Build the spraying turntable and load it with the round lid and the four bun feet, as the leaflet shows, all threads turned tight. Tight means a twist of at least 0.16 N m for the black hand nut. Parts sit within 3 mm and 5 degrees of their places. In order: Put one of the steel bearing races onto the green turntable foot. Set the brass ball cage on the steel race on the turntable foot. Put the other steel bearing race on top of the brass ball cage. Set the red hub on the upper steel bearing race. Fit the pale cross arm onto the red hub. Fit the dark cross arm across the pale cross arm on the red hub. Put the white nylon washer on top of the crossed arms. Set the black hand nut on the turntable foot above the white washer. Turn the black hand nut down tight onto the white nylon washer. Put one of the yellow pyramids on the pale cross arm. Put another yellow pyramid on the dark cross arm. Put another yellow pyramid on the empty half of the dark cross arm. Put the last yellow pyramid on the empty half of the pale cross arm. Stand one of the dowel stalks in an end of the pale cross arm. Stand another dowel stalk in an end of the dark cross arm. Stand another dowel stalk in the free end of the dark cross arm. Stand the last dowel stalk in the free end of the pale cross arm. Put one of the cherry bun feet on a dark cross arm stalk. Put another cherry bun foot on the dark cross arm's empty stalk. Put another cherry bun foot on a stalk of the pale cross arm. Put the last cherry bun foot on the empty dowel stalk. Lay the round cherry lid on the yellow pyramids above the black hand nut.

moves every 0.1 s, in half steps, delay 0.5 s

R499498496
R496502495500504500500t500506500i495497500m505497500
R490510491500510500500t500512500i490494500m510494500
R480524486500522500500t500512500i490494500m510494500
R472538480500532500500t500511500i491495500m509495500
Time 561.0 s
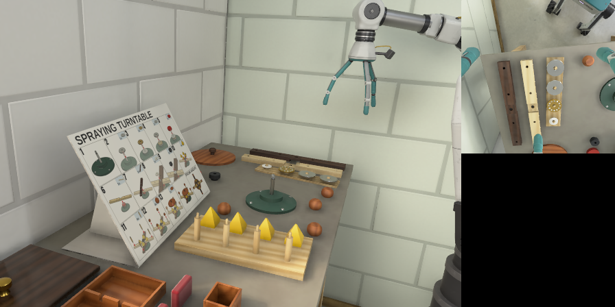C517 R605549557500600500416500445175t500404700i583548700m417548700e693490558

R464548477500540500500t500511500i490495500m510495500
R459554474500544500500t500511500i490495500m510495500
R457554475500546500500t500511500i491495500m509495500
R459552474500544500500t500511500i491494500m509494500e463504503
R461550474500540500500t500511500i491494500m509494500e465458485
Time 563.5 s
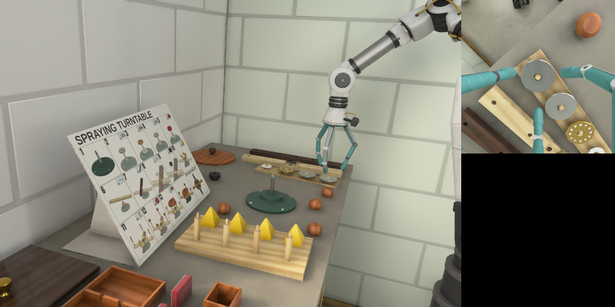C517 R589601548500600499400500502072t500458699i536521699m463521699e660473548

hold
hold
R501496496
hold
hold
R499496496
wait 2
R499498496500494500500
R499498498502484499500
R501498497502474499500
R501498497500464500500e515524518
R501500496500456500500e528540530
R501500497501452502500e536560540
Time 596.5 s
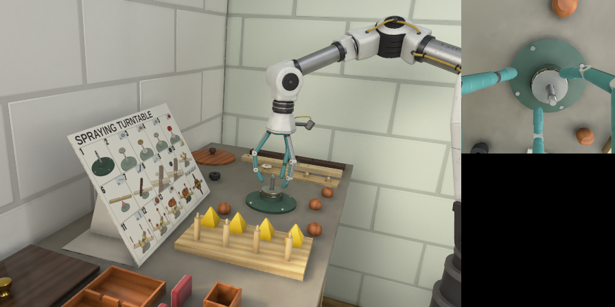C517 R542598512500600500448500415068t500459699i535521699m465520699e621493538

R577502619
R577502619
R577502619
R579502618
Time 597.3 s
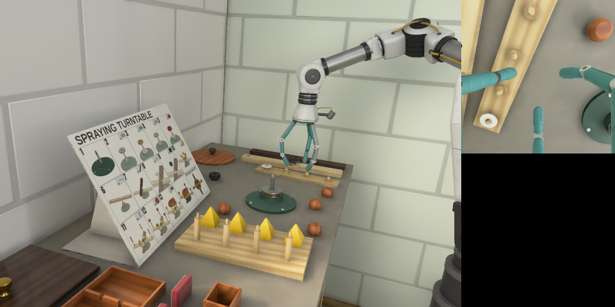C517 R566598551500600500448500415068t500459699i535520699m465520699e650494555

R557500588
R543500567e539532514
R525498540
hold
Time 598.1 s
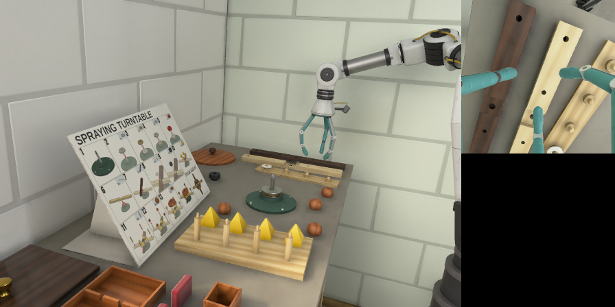C517 R587599582500600500448500415068t500459699i535520699m465520699e670500562

B500500503
B500500510
B501501521
B501501532
B501501543
B501501553
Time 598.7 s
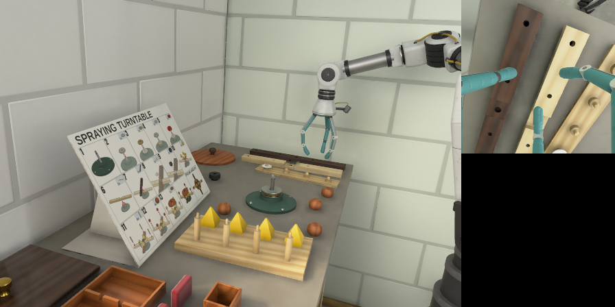C517 R587600583500600500448500415068t500459699i535520699m465520699e670501562

B502502561
B502502568
B502502574
B502502578
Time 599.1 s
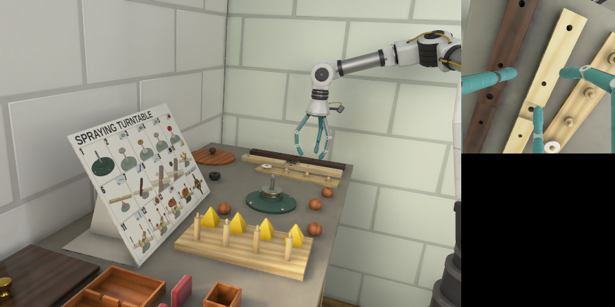C517 R576600579500600500454500411068t500459699i535520699m465520699e658501563

B503502580
B503502581
B502502580
B502502577
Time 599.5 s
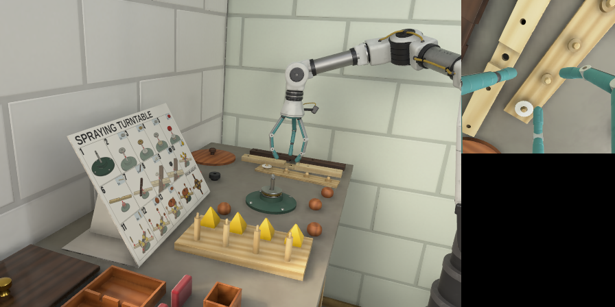C517 R552600566500600500469500405068t500459699i535520699m465520699e638500564

R503496496 B502502573
B502502567
B502502560
B502502551
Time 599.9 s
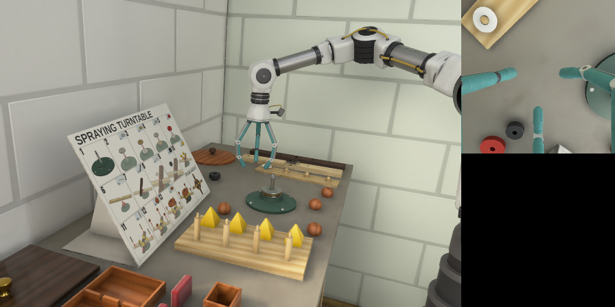C517 R519600537500600500495500400068t500459699i535520699m465520699e598500556

B501501541
B500501530
B500501519
B500500508
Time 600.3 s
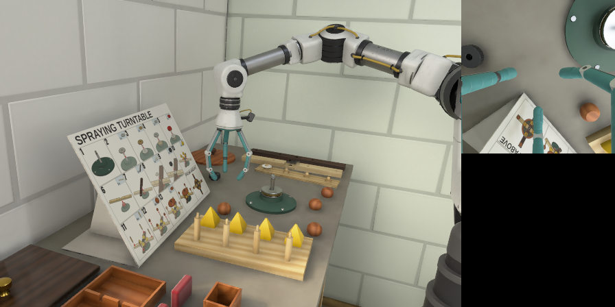C517 R500600512500600500514500401068t500459699i535520699m465520699e578500548

hold
hold
hold
hold
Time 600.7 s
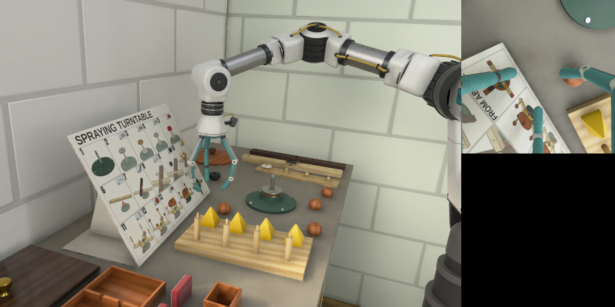C517 R490600492500600500527500404068t500459699i535520699m465520699e562500537

hold
R510498514500498500500
R522498536500496500500
R536500569500494500500
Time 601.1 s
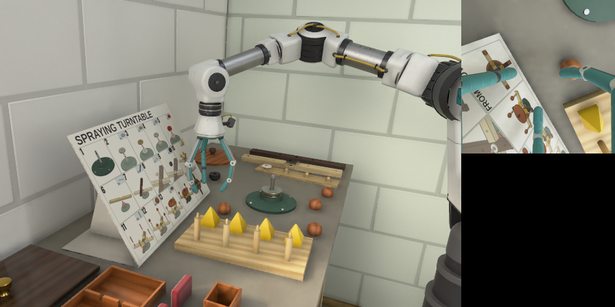C517 R490600491500600500528500404068t500459699i535520699m465520699e562500537

R547502592500490500500
R554504612500488500500
R556504622500486500500
R543504630500486500500
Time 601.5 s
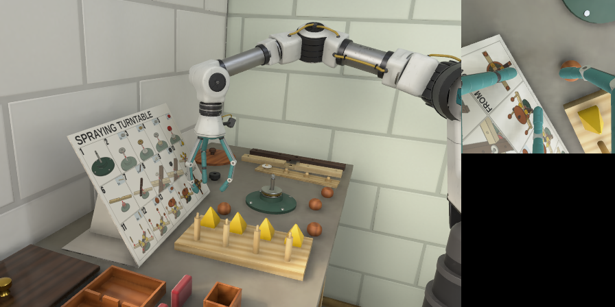C517 R491600493500600500528500404068t500459699i535520699m465520699e563500539

R522504635501486498500e562536559
R487506633501484498500
R455506625503484499500
R423506609502484501500
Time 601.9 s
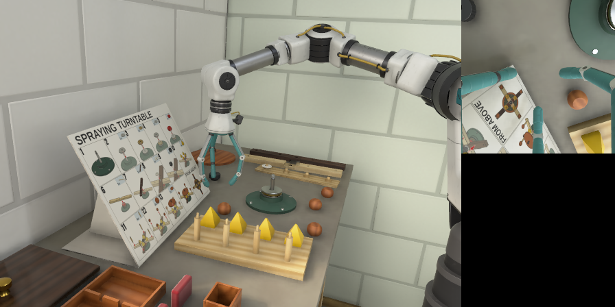C517 R497600507500600500533500406068t500459699i535520699m465520699e570501547

R402504593502486501500
R395502580502486501500
R398502571502488501500
R414500557502490501500
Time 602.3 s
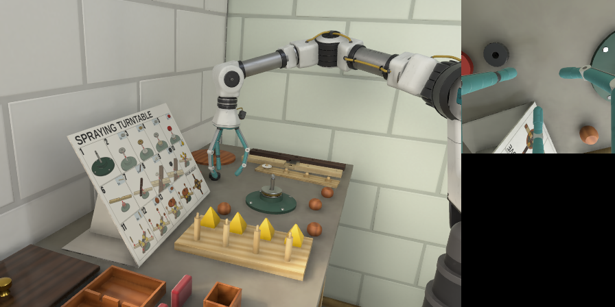C517 R499601528500600499541499409068t500459699i535520699m465520699e581505558

R433500542
R460498524503496504500
R481498510
hold
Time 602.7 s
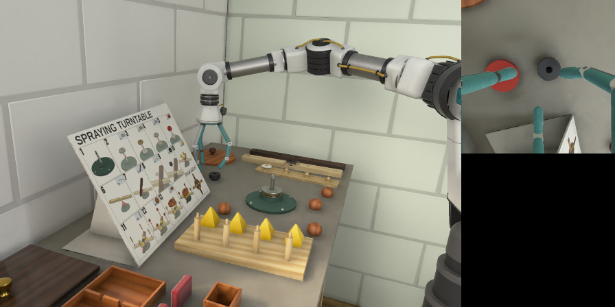C517 R482603545501600499549499413068t500459699i535520699m465520699e570513550

R501496498502500501500
hold
hold
hold
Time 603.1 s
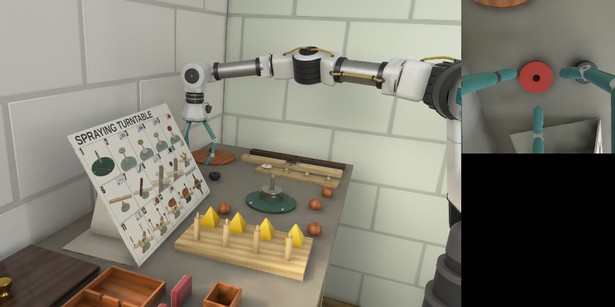C517 R473603551500600500551500414068t500459699i535520699m465520699e563518542

R504508497
R505520496
R506536497
R505542496
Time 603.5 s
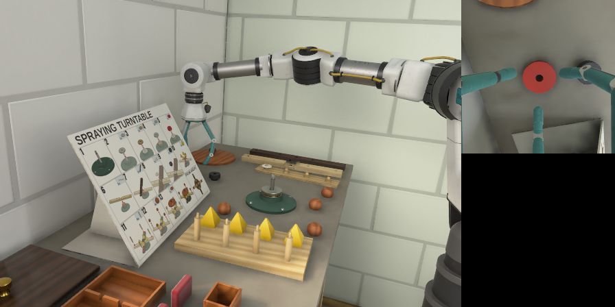C517 R473603551500600500551500414068t500459699i535520699m465520699e562518542

R506542497
R505536496
R504522497
hold
hold
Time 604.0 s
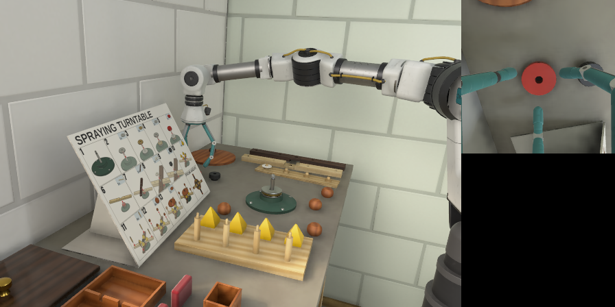C517 R473607551500600500551500414068t500459699i535520699m465520699e562520542

Rt500503500i498499500m502499500
Rt500508500i493496500m507496500
Rt500512500i490494500m510494500
Rt500511500i490494500m510494500
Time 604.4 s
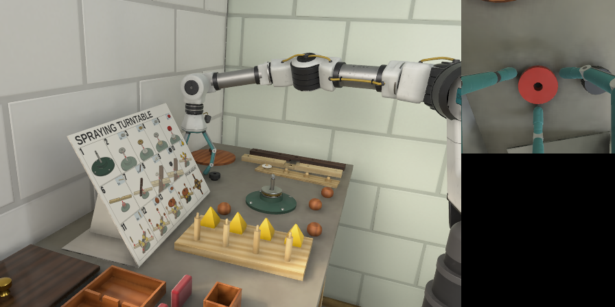C517 R473613551500600500551500414068t500459699i535520699m465520699e562523541

Rt500503499i497498499m504498499
Rt500508498i490494498m511493497
Rt500514496i482489495m519489494
Rt500516496i479488494m521488494
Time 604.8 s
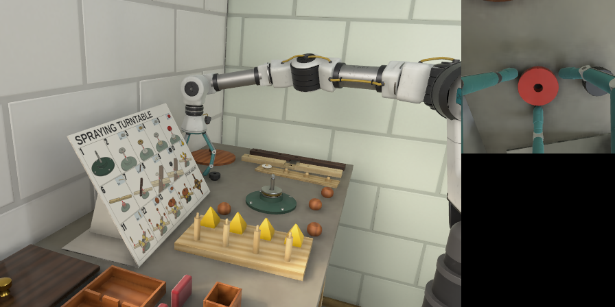C517 R473613551500600500551500414063t500462700i533519699m467519699e562523541

Ri480489494
hold
hold
hold
hold
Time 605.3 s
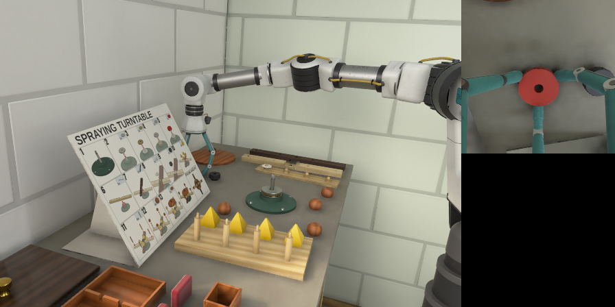C517 R473613551500600500551500414050t500470699i527515699m472516699e562523541

R503494495
hold
hold
Ri479490494m521487494
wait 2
R507478495
R512456490
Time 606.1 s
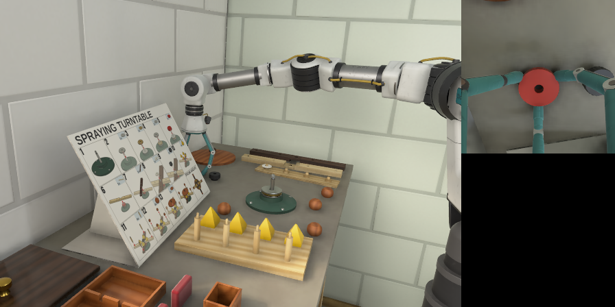C517 R473613551500600500551500414049t500470699i527515699m473516699e562523541

R533434476
R555424459
R582430437e566432564
R601440424e575434564
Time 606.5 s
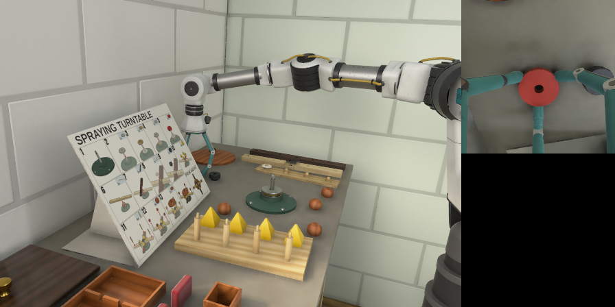C517 R473613551500600500551500414049t500470699i527516699m472516699e562522541

R610452415498500499500
R615458413
R616462412
R617462410
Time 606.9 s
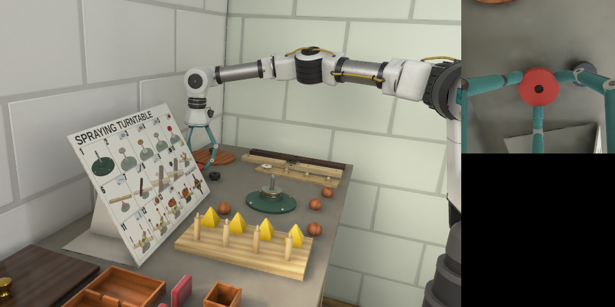C517 R478604547500600501551501414049t500470699i527516699m472516699e569513549

R615462409
R615462409e555478529
R614462411e547480522
R616464412t500514497m522488494e544478519
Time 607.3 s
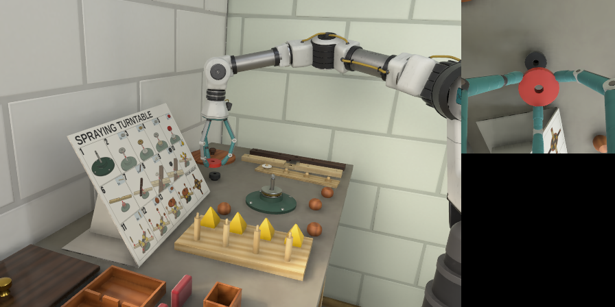C517 R495596534499600501551501414049t500470699i527516699m472516699e582504558

R612466414
R604472421
R583486435
R561500453
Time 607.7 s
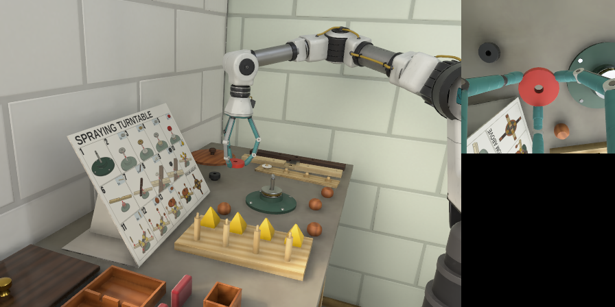C517 R513590520499600500551501414049t500470699i527516699m472516699e591500563

R538504470
hold
R508500493
hold
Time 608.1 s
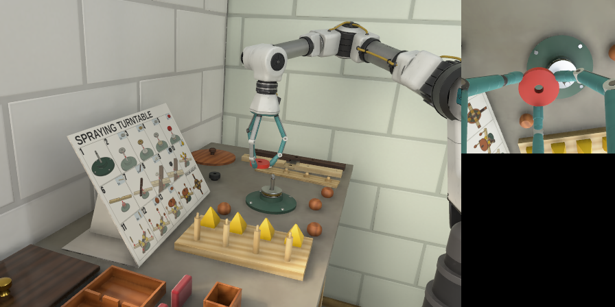C517 R530586507499600500551501414049t500470699i527516699m472516699e597497565

hold
hold
hold
hold
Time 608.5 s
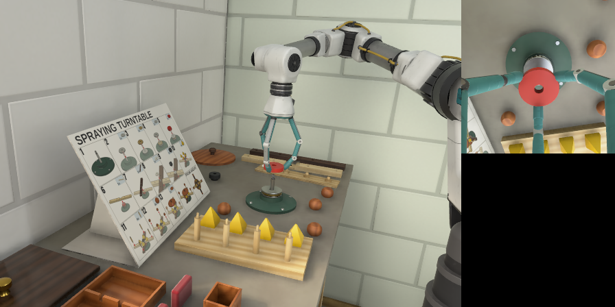C517 R536586503499600500551500414049t500470699i527516699m472516699e597497566

R501498498
Ri479491494
hold
R501498498
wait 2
R500500500
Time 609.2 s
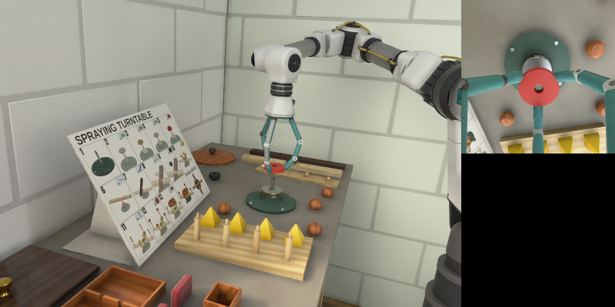C517 R536587503500600500551500414049t500470699i527516699m472516699e597497566

R501502503
R501510503t500513497i479490493m523489493
R502518501
R501524498
R501526498
R501528498
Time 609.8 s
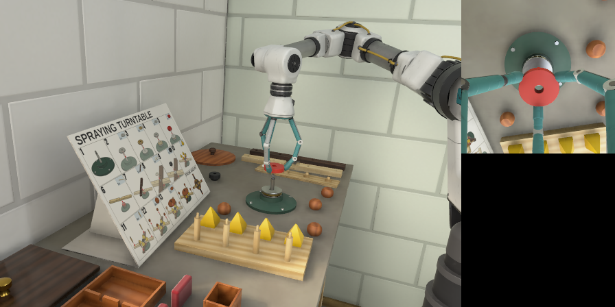C517 R536587503500600500551500414049t500470699i526517699m472516699e597498566

R501528498
R501532498e496510500
R502538496e494508499
R502542496e495516502
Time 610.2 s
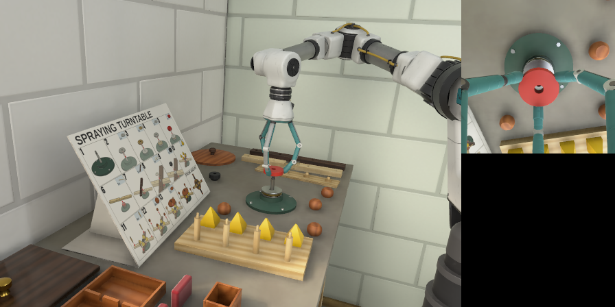C517 R536590504500600500551500414049t500470699i526516699m472516699e597499566

R502542496e493518501
R501530498
hold
hold
